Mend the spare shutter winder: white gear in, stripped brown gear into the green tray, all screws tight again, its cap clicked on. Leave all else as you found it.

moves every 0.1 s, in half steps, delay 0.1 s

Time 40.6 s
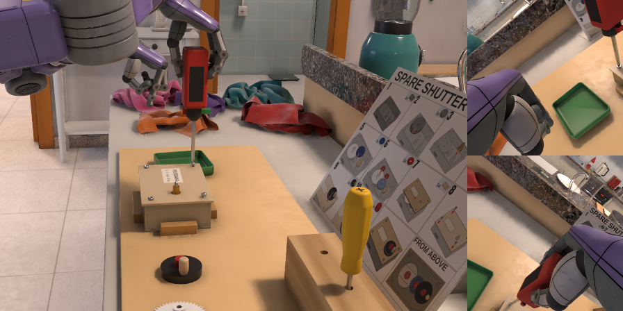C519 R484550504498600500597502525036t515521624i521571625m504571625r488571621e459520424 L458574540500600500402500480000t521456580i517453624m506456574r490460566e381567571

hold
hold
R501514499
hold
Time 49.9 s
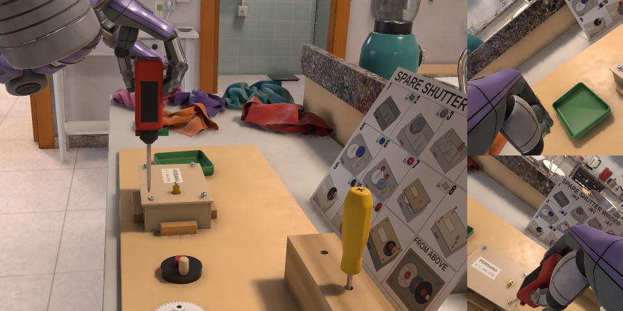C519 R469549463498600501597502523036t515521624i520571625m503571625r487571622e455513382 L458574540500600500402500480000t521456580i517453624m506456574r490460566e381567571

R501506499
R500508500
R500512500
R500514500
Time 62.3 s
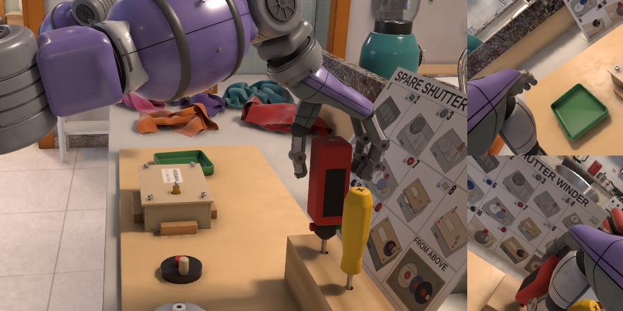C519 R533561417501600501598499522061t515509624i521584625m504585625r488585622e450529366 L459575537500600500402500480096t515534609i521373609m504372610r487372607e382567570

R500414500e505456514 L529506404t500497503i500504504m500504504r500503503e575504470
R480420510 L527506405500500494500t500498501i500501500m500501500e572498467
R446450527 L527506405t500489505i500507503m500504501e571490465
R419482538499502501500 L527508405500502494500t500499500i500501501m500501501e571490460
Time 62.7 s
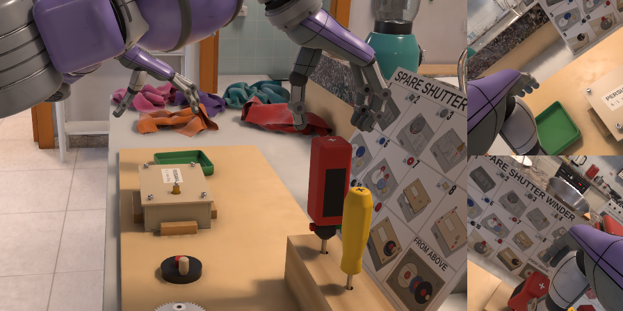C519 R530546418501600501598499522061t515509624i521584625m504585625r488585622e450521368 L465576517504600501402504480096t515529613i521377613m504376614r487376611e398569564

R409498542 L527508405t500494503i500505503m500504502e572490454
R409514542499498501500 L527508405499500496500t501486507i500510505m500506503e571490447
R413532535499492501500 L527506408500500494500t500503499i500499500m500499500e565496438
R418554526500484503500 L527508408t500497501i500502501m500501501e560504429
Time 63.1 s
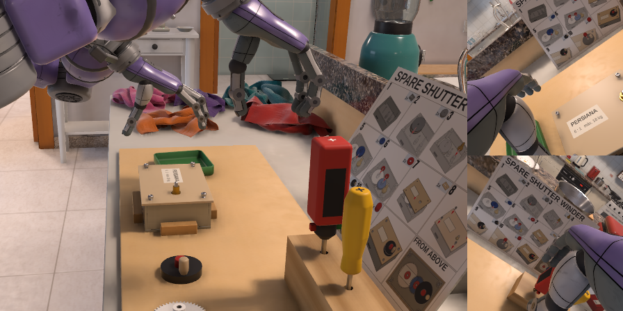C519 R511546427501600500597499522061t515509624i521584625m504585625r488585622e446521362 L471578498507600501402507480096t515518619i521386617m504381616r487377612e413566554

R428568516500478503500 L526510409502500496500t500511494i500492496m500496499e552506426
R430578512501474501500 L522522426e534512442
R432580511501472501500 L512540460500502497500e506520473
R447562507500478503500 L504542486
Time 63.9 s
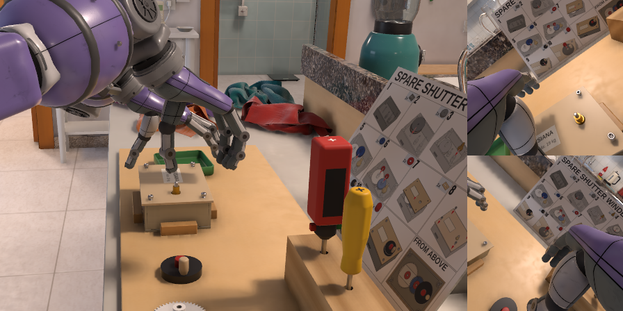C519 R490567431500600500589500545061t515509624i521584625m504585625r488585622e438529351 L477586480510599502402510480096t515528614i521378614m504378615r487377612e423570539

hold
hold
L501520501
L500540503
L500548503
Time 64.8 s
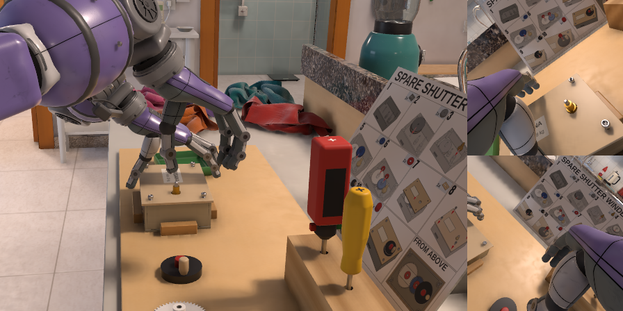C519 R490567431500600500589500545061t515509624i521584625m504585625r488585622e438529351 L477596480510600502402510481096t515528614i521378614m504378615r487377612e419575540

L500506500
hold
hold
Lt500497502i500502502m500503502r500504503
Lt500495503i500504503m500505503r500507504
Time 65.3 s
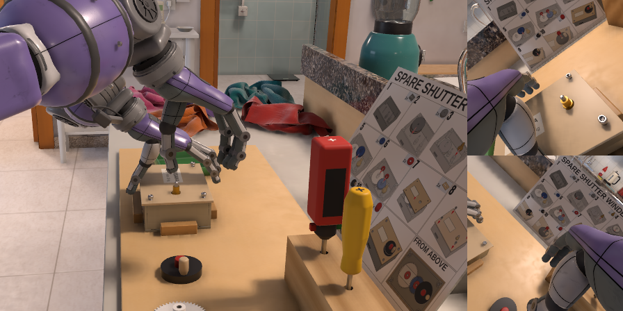C519 R490567431500600500589500545061t515509624i521584625m504585625r488585622e438529351 L477598480510599502402510481096t515528614i521378614m504378615r487377612e418576540

Li500504503m500505503r500507504
Li500505504m500505504r500506504
Lt500503498i500504503m500504503r500504503
Li500505503m500504503r500504503
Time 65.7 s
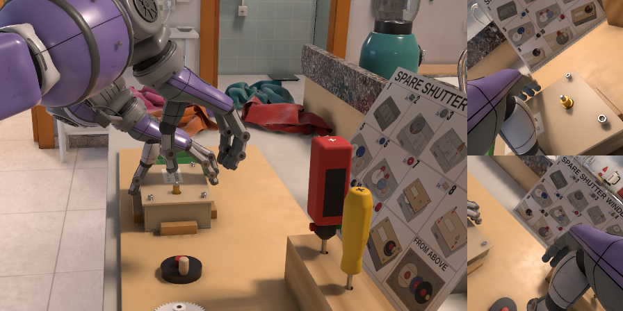C519 R490567431500600500589500545061t515509624i521584625m504585625r488585622e438529351 L477598480510599502402510481096t515524616i521382617m504383619r487384616e418576540

Li500507504m500505503r500506503
Lt500502499m500505503r500506503
Li500505503m500505503r500506503
Li500499500m500505503r500499500
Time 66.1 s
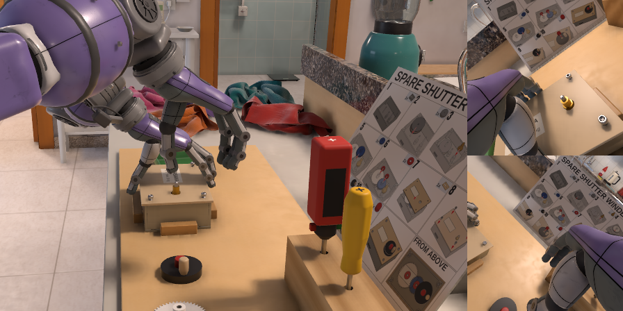C519 R490567431500600500589500545061t515509624i521584625m504585625r488585622e438529351 L477598480510599502402510481096t515527614i521389621m504389623r487390620e418576540

Li500499499m500505502r500498499
Lm500506501
Lt500497502i500506503m500502500r500502501
Lt500492504i500509504m500503500r500502501
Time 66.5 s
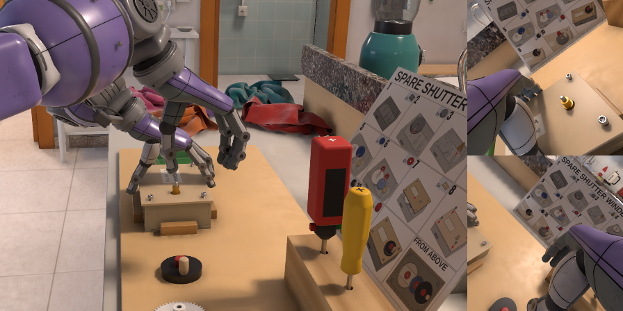C519 R490567431500600500589500545061t515509624i521584625m504585625r488585622e438529351 L477598480510599502402510481096t515528614i521388621m504392625r487389620e418576540

Lt500486506i500512505m500505501r500503501
Lt500487505i500512504m500506501r500504501
Lt500488504i500516505m500510501
Lt500491503i500517505m500511501
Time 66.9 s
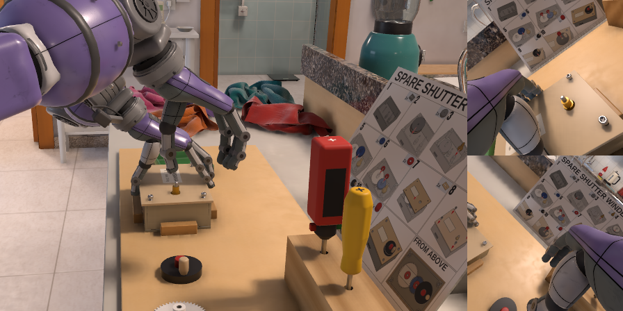C519 R490567431500600500589500545061t515509624i521584625m504585625r488585622e438529351 L477598480510599502402510481096t515520618i521389622m504392625r487391621e418576540

Lr500504501
hold
hold
L500494500497500500500
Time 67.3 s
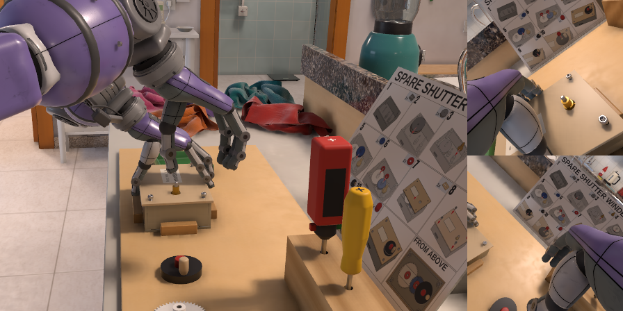C519 R490567431500600500589500545061t515509624i521584625m504585625r488585622e438529351 L477598480510599502402510481096t515520619i521390622m504393625r487391621e418576540

L500486500
L501480501496500498500t499492502
L501480501496500498500e505488506
L500488500
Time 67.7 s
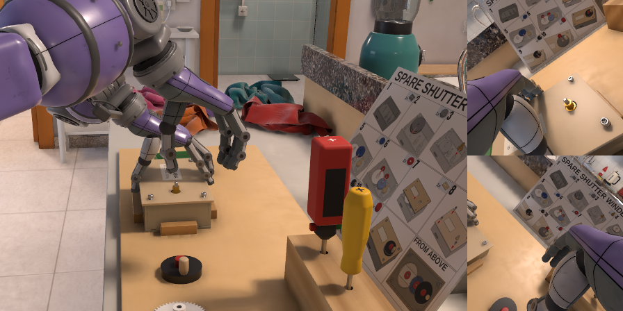C519 R490567431500600500589500545061t515509624i521584625m504585625r488585622e438529351 L477595480510599500402510481096t517520619i521391623m504393625r487392621e418576541

Lt496493502i499516505
hold
hold
hold
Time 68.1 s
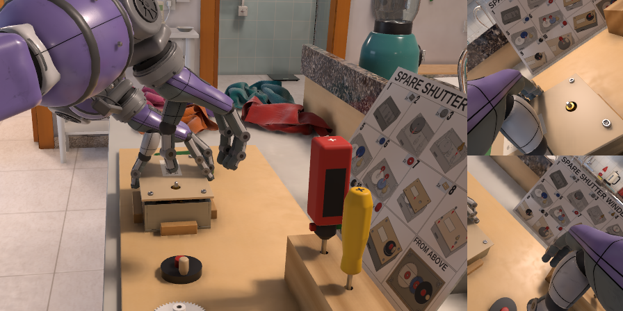C519 R490567431500600500589500545061t515509624i521584625m504585625r488585622e438530351 L477594480511599499402510481096t516521618i521391623m504393625r487392621e418574541

hold
hold
hold
L501500501497500500500
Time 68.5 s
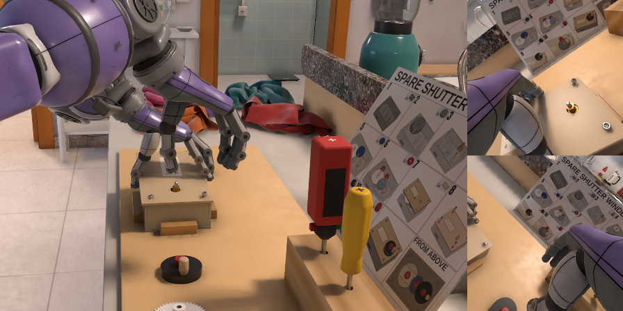C519 R490567431500600500589500545061t515509624i521584625m504585625r488585622e438530351 L477594480511599499402511481096t516521618i521392623m503393625r487392621e418574541

L501502501494500500500
L501504501493502498500
L501504501493502498500t497493502i500514504m502510502r501504501
L500504503493502498500
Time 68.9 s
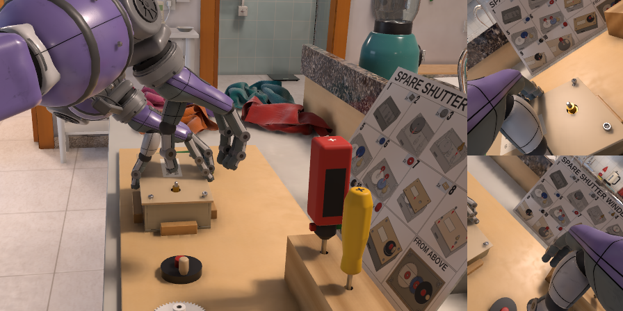C519 R490567431500600500589500545061t515509624i521584625m504585625r488585622e438530351 L477595480512599496402511481096t515521618i521392623m503393625r487392621e417575542

L500504503493502498500
L500504500496500498500
L500502500499500499500
hold
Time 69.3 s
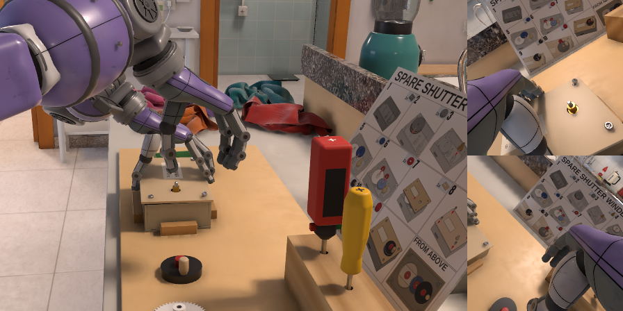C519 R490567431500600500589500545061t515509624i521584625m504585625r488585622e438530351 L478595481513599491402511481096t515522618i522392624m505394626r488392621e415576544

hold
L500500500499500499500
L499502501496500498500
L499504501496500498500
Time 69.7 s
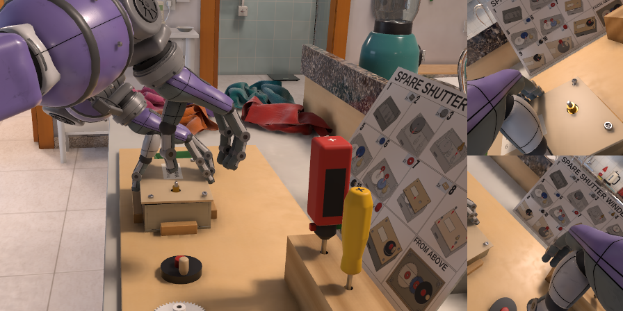C519 R490567431500600500589500545061t515509624i521584625m504585625r488585622e438530351 L478596480514599491402512482096t515522618i522392624m505394626r488393621e414576544

L500504500496500498500
L500504500496500498500
L500504500496500498500
L500506500496500498500
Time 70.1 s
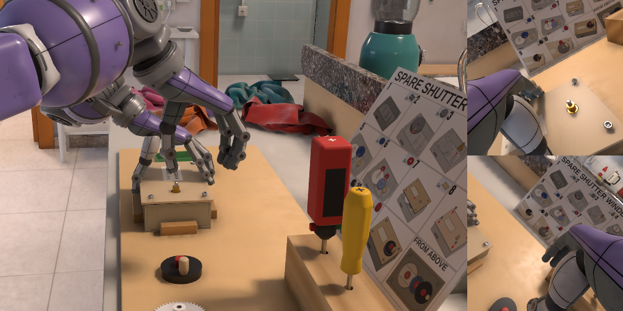C519 R490567431500600500589500545061t515509624i521584625m504585625r488585622e438530351 L478597481515598487403513481096t515522618i522392623m505394626r488393621e412578546

L500506500t499492502i498513504r499504502
hold
hold
L501502504m500510501r500507502
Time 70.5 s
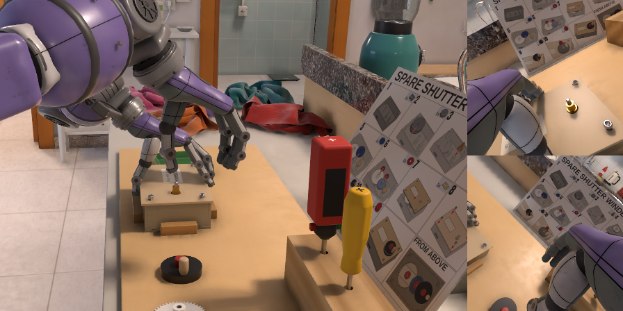C519 R490567431500600500589500545061t515509624i521584625m504585625r488585622e438530351 L478597480516598486403513481096t515521618i521392623m505394626r488393621e412578546

L503502506
L504502507
hold
L503502506
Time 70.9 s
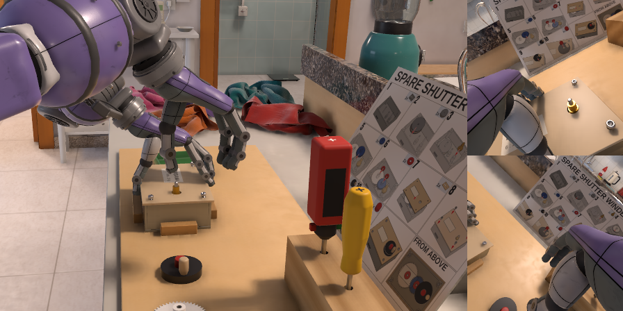C519 R490567431500600500589500545061t515509624i521584625m504585625r488585622e438530351 L478597481516598486403513481096t517522618i521393624m504395626r488394622e411578546

Lt495491503m501508501r500504501
L500502500
L499502499
L499502499
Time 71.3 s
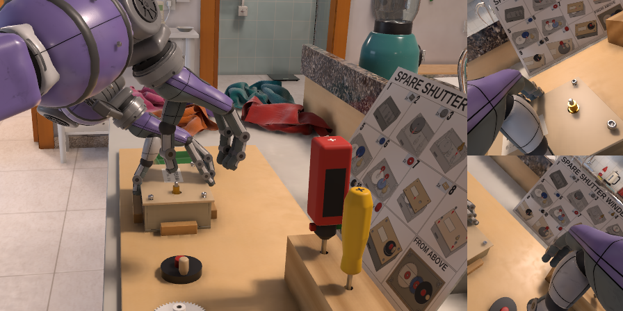C519 R490567431500600500589500545061t515509624i521584625m504585625r488585622e438530351 L478597481516598486403513481096t517522618i521393624m505395626r488394622e411578546

L499502499
hold
hold
Lt498495502i500506502m500504500r500503501
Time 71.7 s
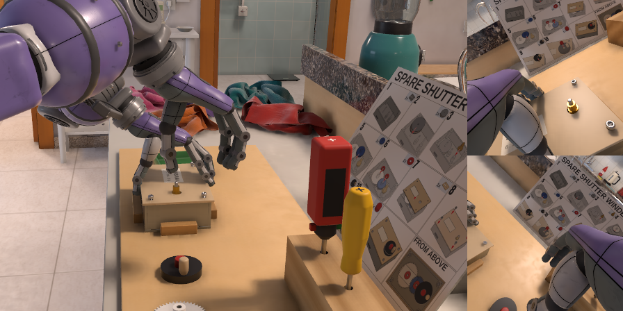C519 R490567431500600500589500545061t515509624i521584625m504585625r488585622e438530351 L478597481516598486403513481096t516522618i521393624m504395626r487394622e411578546

Lt501500500i500499500m500501500r500501500
Lt500501499m500499499r500499499
Lt499501499i500498499m500498499r500498499
Lt499502499i500498499m500498499r500498499
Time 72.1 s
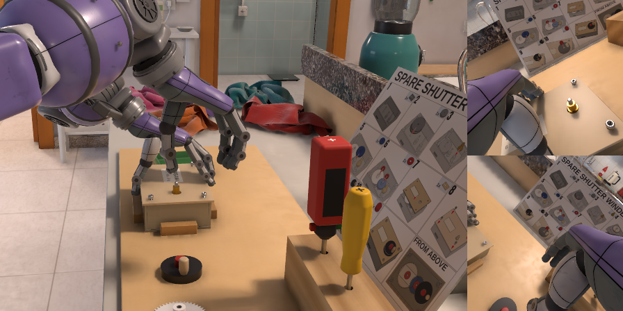C519 R490567431500600500589500545061t515509624i521584625m504585625r488585622e438530351 L478597481516598486403513481096t517523617i521391623m504393626r487393621e411578546

Lt498503499i500496498m500497499r500497499
Lt498508495i500487491m500488492r500492494
Lt499509492i500484488m500488491r500487491
Lt498507492i500485489m500489492
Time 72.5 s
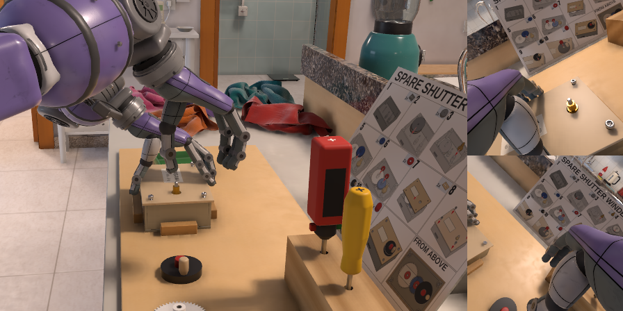C519 R490567431500600500589500545061t515509624i521584625m504585625r488585622e438530351 L478597481516598486403513481096t516528615i521387621m504388623r487389619e411578546

Lt499501497i500496496
Lt500497502i500502501
Lt501496504
Lr500499500
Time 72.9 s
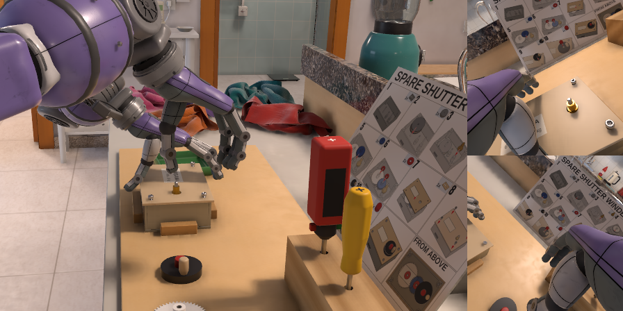C519 R490567431500600500589500545061t515509624i521584625m504585625r488585622e438530351 L478598481516598486403513481096t515533609i521376612m504378615r487378611e411578546

Lt500498502
hold
Lt499500500
R513480499500506500500 L500492500
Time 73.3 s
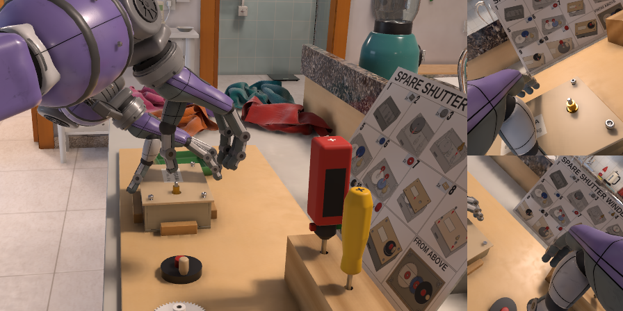C519 R490567431500600500589500545061t515509624i521584625m504585625r488585622e438530351 L478598481516598486403513481096t516530612i521378613m504378615r487377611e411578546

R537448496500518500500 L500478500
R556422493500526500500 L500460500t500499500
R561416493500528500500 L500446500t500498501
R567426488500526500500 L500434506497500500500e522468504
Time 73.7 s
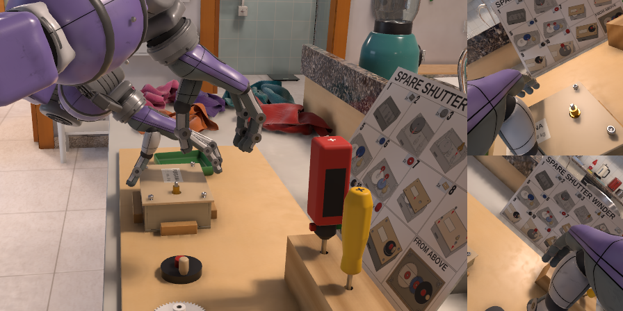C519 R497557430500600500594500535061t515509624i521584625m504585625r488585622e441526355 L478593481516598486403513481096t515531612i521378613m504378615r487377611e413577546

R578444478500520500500 L496424514494500500500e516464515
R587464467500512500500 L493430536486500499500
R590486459499506499500 L487452560473502500500
R594496455 L482466576465502500500
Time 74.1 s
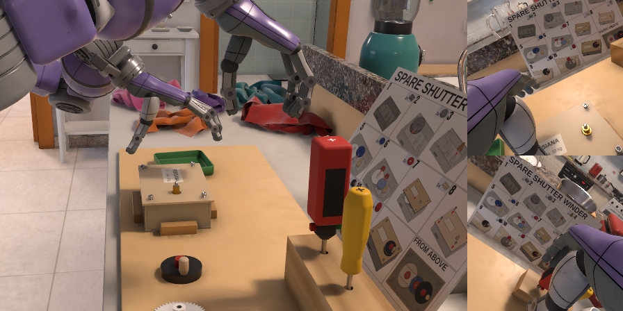C519 R515545424499600500598501520061t515509624i521584625m504585625r488585622e448521365 L477577486516596478403512480096t515529613i521378613m504378615r487377611e412570552

R596500457 L480474583463502498500
R574502465 L480480583465502500500
R535504482 L482482581465502500500
L480482580463502498500e392472557
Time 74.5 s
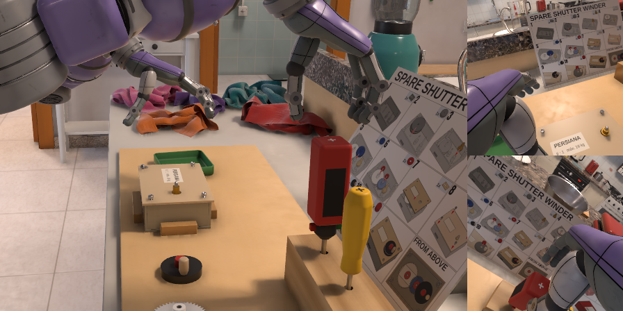C519 R532544417499600500598501520061t515509624i521584625m504585625r488585622e451520370 L473572500516588456403508479096t515529613i521378613m504378615r487377611e396570564

L478482582463502498500
L479482581463502498500
L482482578463502498500
L482482578465502500500
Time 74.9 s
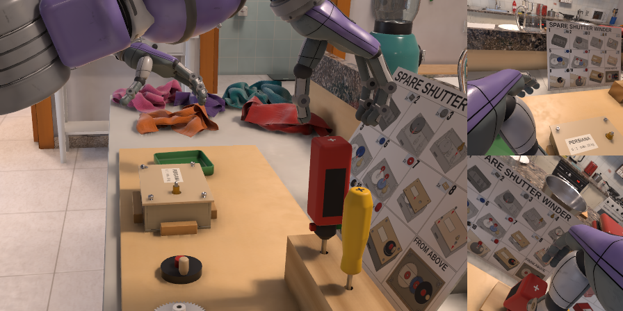C519 R533545417500600500598500519061t515509624i521584625m504585625r488585622e451521370 L468567518517571432402503479096t515529613i521378613m504378615r487377611e369561575

L482482581465502500500e445492504
L486486562472502499500e465510497
Re500496500 L493496531484500501500
L498500504496500501500
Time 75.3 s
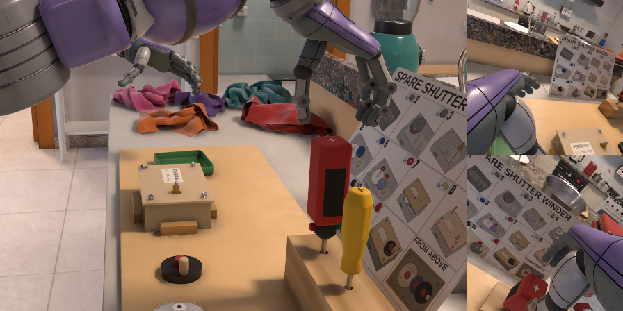C519 R533545417500600500598500520061t515509624i521584625m504585625r488585622e451521370 L465563532517555418402500480096t515529613i521378613m504378615r487377611e361560576

hold
hold
L500500500
Lt500501500
Lt516490505i501496498m500498500
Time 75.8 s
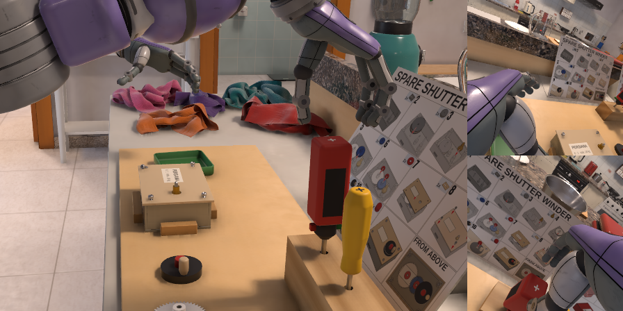C519 R533545417500600500598500520061t515509624i521584625m504585625r488585622e451520370 L464563532517554417402500480096t515529613i521378613m504378615r487377611e361560575

Lt548462505i502490494m500493499r499496498
Lt564430492i504483488m500479494r498488494
Lt549407471i504489492m500473488r496485491
Lt506405458i503490491m500481490r496486490
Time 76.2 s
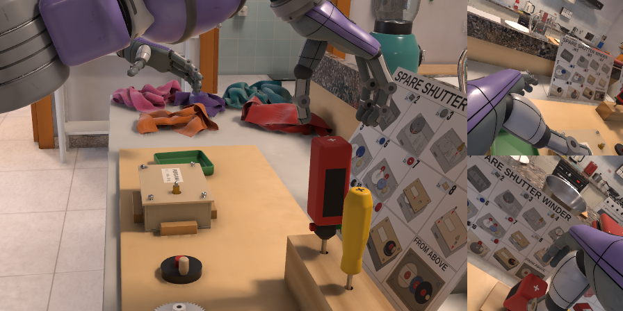C519 R533545416500600500598500520061t515509624i521584625m504585625r488585622e451520370 L464563532517554417402499480096t560497619i523368608m504369614r486372609e361560575

Lt479431465i502493493
Lt477466483i501495495m500497497r499496497
Lt487493500i497508508m500505506r500499500
Lt493512511i491539527m499545522r501519514
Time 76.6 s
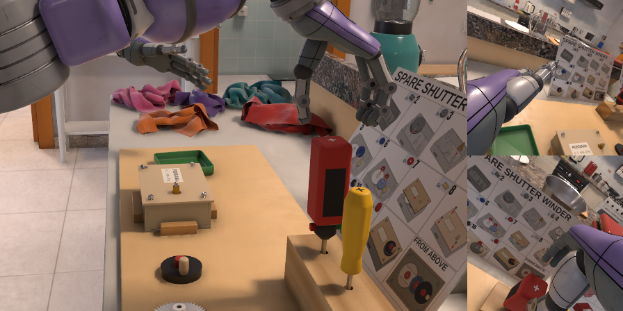C519 R533545417500600500598500520061t515509624i521584625m504585625r488585622e451520370 L464563532517554417402499480032t563400575i526357598m504349603r483358600e361560575

Lt486527514i491571530m500592507r504572516
Lt475539508i495580517m502597468r507597483
Lt467543495i499560502m503562453r506578455
Lt475530494r504534452
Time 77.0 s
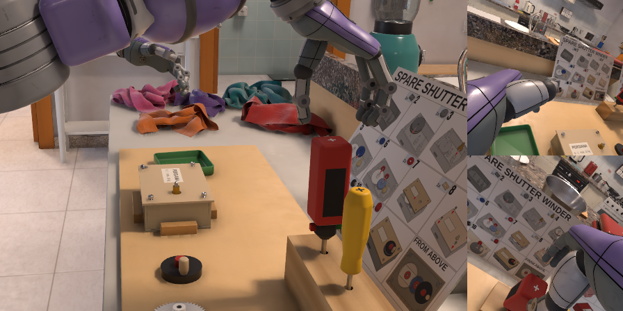C519 R533545417500600500598500520061t515509624i521584625m504585625r488585622e451520370 L464563532517554417402499480000t548424590i517422629m504437613r486426616e361560575

Lt486516493i500511497
Lt493505496i500503499m500501494r500500492
L500500497501502499500t497502498i500503499m500500495r500500497
L502504485508508490500t498502499
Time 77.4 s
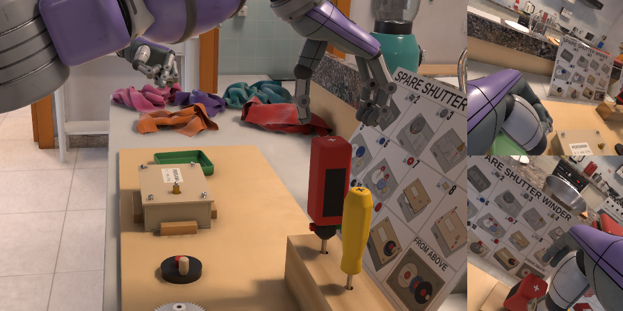C519 R533545417500600500598500520061t515509624i521584625m504585625r488585622e451520370 L464563532517554417402499480000t524454582i517450625m506457578r490460568e361560575

L506510471514516479500t499501499
L507512464518520475500t499500499
L506512462518522475500
L506510462517522477500
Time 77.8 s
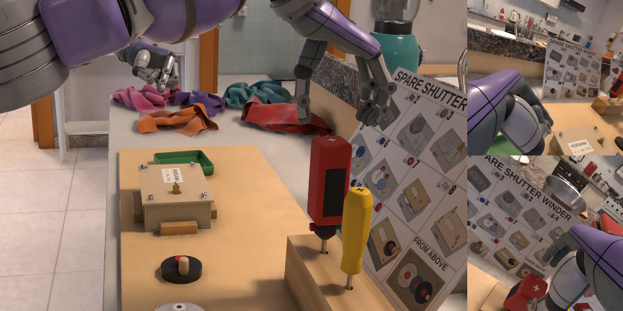C519 R533545416500600500598500519061t515509624i521584625m504585625r488585622e451520370 L465565527515559421401512490000t522456581i517453624m506457574r490460566e364564574

L506512462517520477500
L506512462518520475500
L505510463518520475500
L505512463518522475500
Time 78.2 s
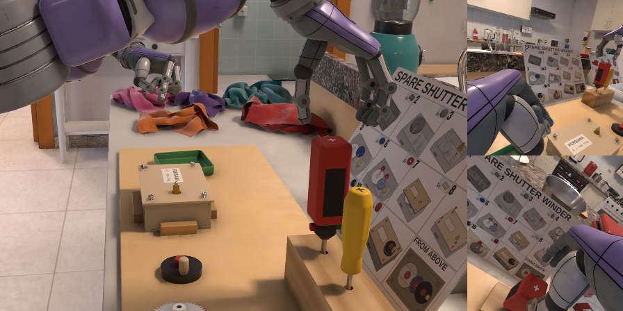C519 R533545417500600500598500519061t515509624i521584625m504585625r488585622e451520370 L467568519514567427405529508000t521456581i517453624m506457574r490460566e369570571

L506512462517522477500
L507512464517520477500
L506512462518520475500
L503512462518520475500
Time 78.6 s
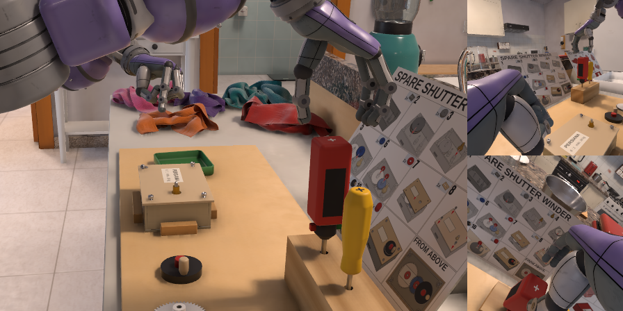C519 R533545417500600500598500519061t515509624i521584625m504585625r488585622e451520370 L468570512516573434414543527000t521456581i517453624m506457574r490460566e374575567

L503512462517522474500
L505512463517522477500
L506512462517520477500
L506514462518520475500
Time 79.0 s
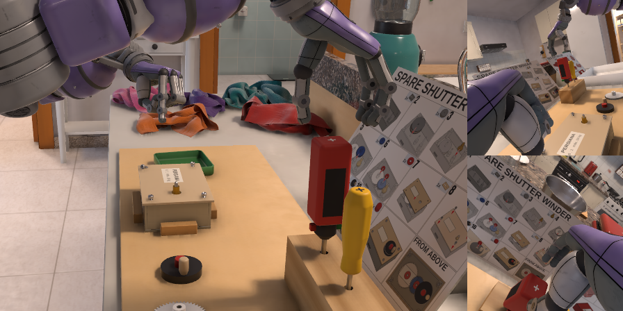C519 R533545417500600500598500519061t515509624i521584625m504585625r488585622e451520370 L469573504520578441429553546000t521456581i517453624m506457574r490460566e379579564

L505516461518520475500
L505520458518520475500
L506528456517520477500
L506538456512516484500
